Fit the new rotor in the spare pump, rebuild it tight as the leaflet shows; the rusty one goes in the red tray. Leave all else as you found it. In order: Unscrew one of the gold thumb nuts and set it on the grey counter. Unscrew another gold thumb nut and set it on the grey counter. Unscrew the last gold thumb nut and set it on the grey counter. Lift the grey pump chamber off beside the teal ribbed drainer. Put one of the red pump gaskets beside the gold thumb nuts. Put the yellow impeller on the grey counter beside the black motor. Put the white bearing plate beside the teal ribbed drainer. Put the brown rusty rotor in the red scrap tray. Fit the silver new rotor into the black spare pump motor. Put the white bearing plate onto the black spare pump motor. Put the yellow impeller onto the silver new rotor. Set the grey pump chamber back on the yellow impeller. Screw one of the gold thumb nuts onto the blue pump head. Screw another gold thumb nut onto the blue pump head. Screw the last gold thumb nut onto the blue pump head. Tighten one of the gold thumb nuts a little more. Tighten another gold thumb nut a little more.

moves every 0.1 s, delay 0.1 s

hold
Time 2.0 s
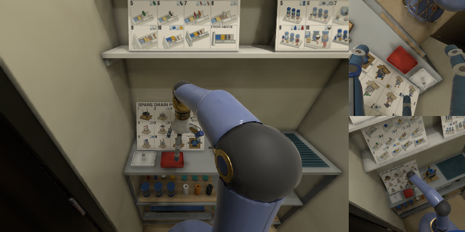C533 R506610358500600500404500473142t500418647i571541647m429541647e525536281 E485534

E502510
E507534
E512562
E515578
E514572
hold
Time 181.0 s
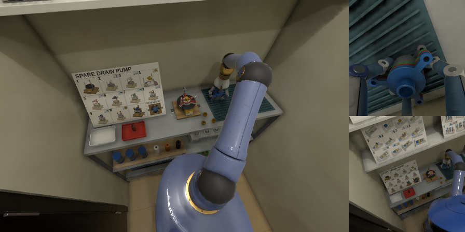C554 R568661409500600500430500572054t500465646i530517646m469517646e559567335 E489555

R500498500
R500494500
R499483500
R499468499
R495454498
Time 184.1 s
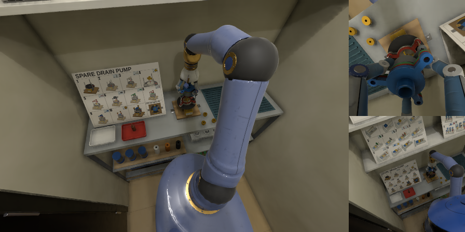C554 R516629385499600500427500568052t500466646i529517646m470517646e535540312 E489555

R500505500
R500506500
R500506500
R500506500
R500505500
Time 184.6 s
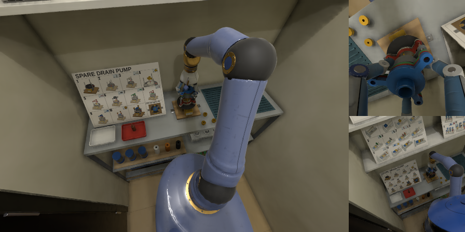C554 R516633385499600500427500568052t500466646i529517646m470517646e535540313 E489555

R500505500
R499506500
R499506500
R499506500
R500505500
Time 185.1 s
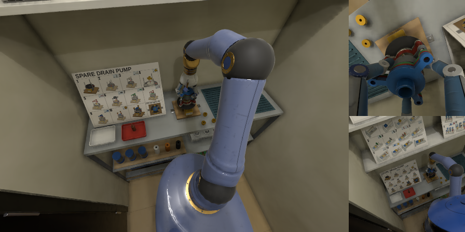C554 R516636385499600500427500568052t500466646i529517646m470517646e536541314 E489555

R500505500
R500506500
R500506500
R500506500
R500505499
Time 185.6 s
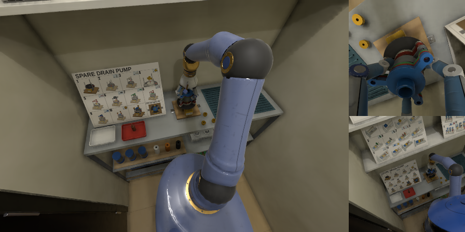C554 R515639385499600500427500568052t500466646i529517646m470517646e536542315 E489555

R500506499
R501506500e504502502
R501506500
R500505500
R500505500
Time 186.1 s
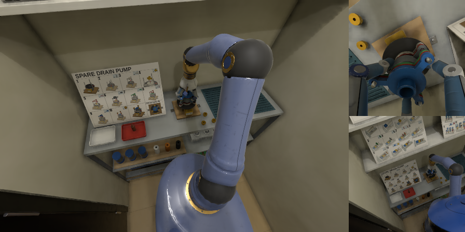C554 R516642385499600500427500568052t500466646i529517646m470517646e536543316 E489555

R500506500
R501505500
hold
R500503500
hold
hold
R500500500
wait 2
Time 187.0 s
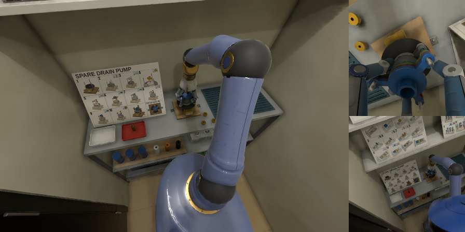C554 R516643385500600500427500568052t500466646i529517646m470517646e536543317 E489555

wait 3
Rt500508498i490494497m510495497
Rt500499500i499500500m501500500
Ri501500500m499500500
Rt500498500i501501500m499501500
Rt500498500i501501500m499501500
Rt500497500i502501500m498501500
Rt500495500i505503500m495503500
Rt500495500
hold
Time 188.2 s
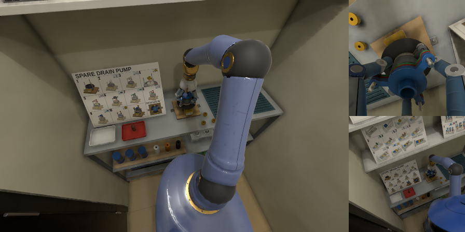C554 R516644385499600500427500568062t500461646i534520646m466520646e537543317 E489555

hold
R501495500
R501487500
R500479500
R499474500
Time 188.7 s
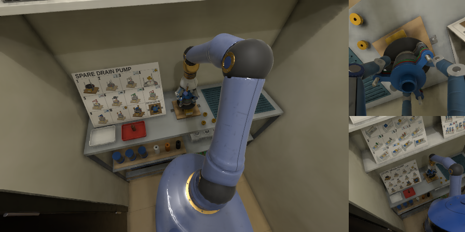C554 R516640385499600500427500568068t500458646i536521646m464521646e536542316 E489555

R499473500
R500476500
R500483500
hold
hold
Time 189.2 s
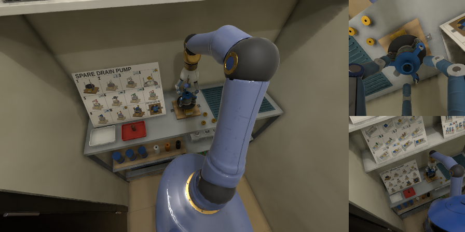C554 R516629385499600500427500568068t500458646i536521646m464521646e536540312 E489555

hold
R500498500t500505500i495497500m504498500
R502495499500499499500t500511500i491494500m509495500
R512491494500495499500t500511500i490494500m510494500
R525489488500491500500t500511500i490494500m509494500
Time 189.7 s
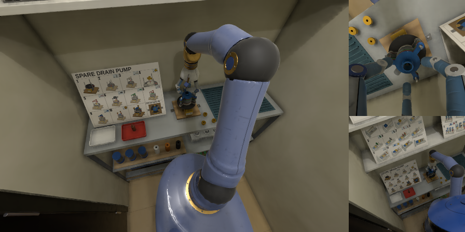C554 R516628385500600500426500567055t500465646i531518646m468518646e536540311 E489555

R539492481500488501500t500501500i498499500m501499500
R547499477500486500500t500502500i497499499m502499500
R547513477500483500500t500503500i497499500m503499500
R540527481500482500500
R529543486500482499500
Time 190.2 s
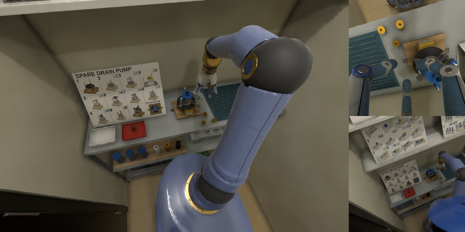C554 R537629375499600501412499547040t500472646i524514646m475515646e540535301 E489555

R518551490500482499500i498498500m502499500
R509552495500484499500t500502500i498498499m502499500
R504547498500488499500t500500501i500499500m499500500
R501535499500493500500t500499500i501501500m501500500
R500521499500497500500t500499500
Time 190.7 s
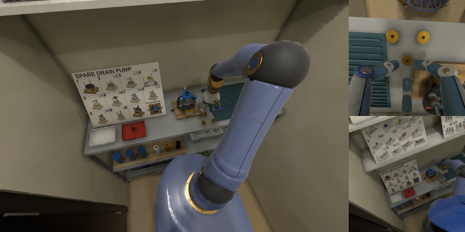C554 R544653371500600500402500521035t500475647i522512646m477513646e547539308 E489555

R500509499
hold
hold
hold
R499509500
R499517500
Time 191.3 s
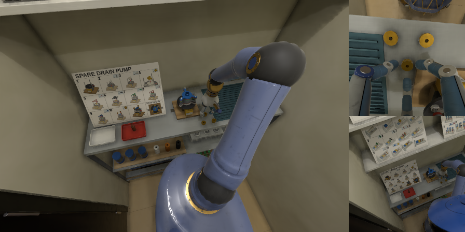C554 R544657371500600500402500520036t500474646i523513646m478513646e548541311 E489555

R499514501
R499505500
hold
hold
Rt500503500i498499500m501499500
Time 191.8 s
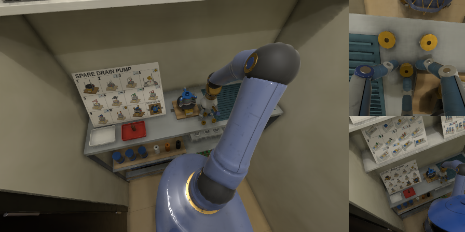C554 R544662371500600500402500520036t500474646i523513646m478513646e549543314 E489555

Rt500508500i493496500m506496500
Rt500506500i495497500m504497500
Rt500503499i495497499m504497499
Rt500507497i490494496m509494496
Rt500511495i486492493m514492493
Ri488493494m512493495
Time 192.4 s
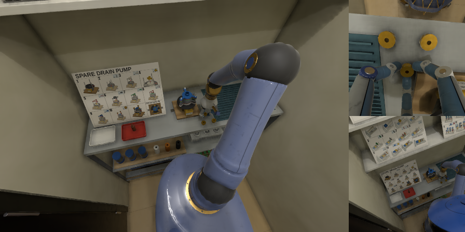C554 R544662371500600500402500520023t500481646i517510646m483510645e549543314 E489555

R500496500
R500489500500498500500
R500473500500487500500
R500457501500475500500
R498443503501464500500
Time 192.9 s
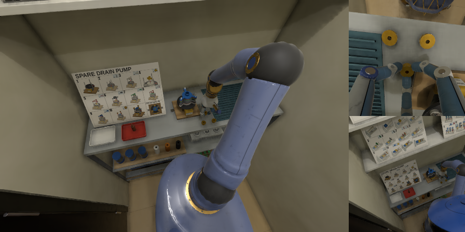C554 R544657371500600500401500513020t500482645i516509645m484509645e548541311 E489555

R494437505500456500500
R487436511500450500500
R479441518500446500500
R468456527499446500500
R458472535499448500500
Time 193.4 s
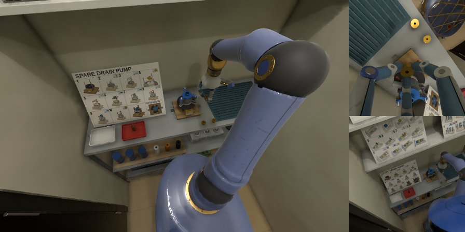C554 R539626376500600501421501438020t500482645i516509645m484508645e546536300 E489555

R451490541499450500500
R450503541500453500500
R460516533501458501500i489493494m511495494
R471523523501465501500e501525532
R485518512501479500500e503516519
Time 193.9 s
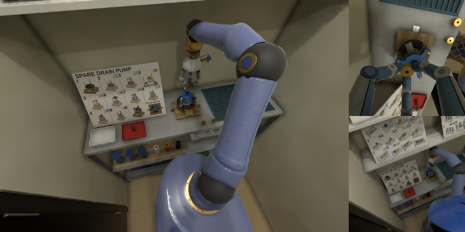C554 R517621394500600499495500400020t500482645i516509645m484509645e546547320 E489555

R494510504501492500500e502506507
R499504500
hold
hold
hold
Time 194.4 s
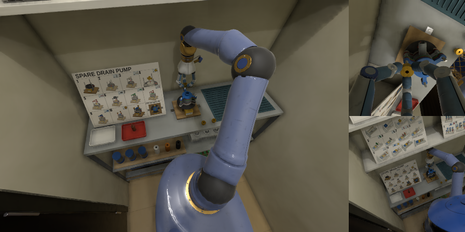C554 R512627397500600500514500401020t500482645i516509645m485509645e547551325 E489555

hold
R501500500
R501501501
R501503501
R501505500
R500505500
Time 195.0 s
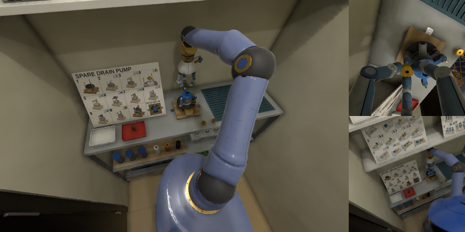C554 R513627397500600500514500401020t500482645i516509645m485509645e547551325 E489555

R500505500
R500506500
R501506500
R500505500
R501504500
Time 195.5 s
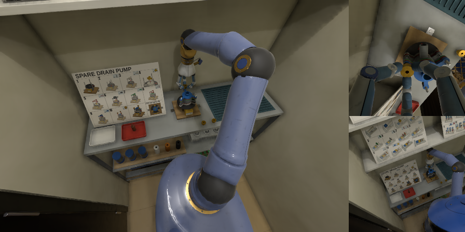C554 R513630397500600500514500401020t500482645i516509645m485509645e547552326 E489555

R501504500
R501499500
hold
hold
hold
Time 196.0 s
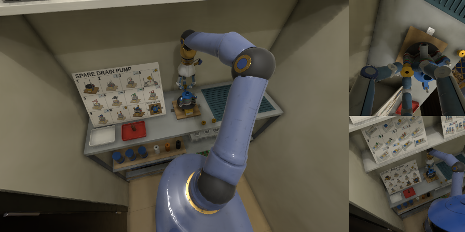C554 R513630397500600500514500401019t500482645i516509645m485509645e547552326 E489555

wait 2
Ri487493494m512494495
R502501500500503500500t500510496i486493493m513493494
R502501500500523500500
R502501500500544500500m514493493
R501501500499555500500
R501500500499559500500
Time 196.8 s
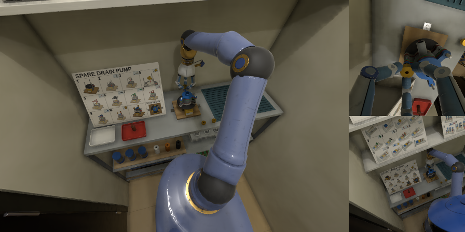C554 R513630397500600501484501401019t500483645i515509645m484509645e545551325 E489555

R501500500500558500500
R501501500500559500500
R501501500500558500500
R501500500499558500500
R501500500499558500500
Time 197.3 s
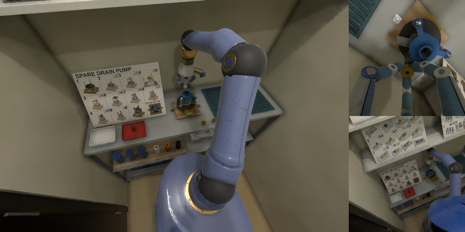C554 R513631397500600501407500464019t500483645i515510645m484509645e539548323 E489555

R501501500500558500500
R500500500500558499500i486491492
R500500500500558500500
R500500500500558500500
R500500500500557500500
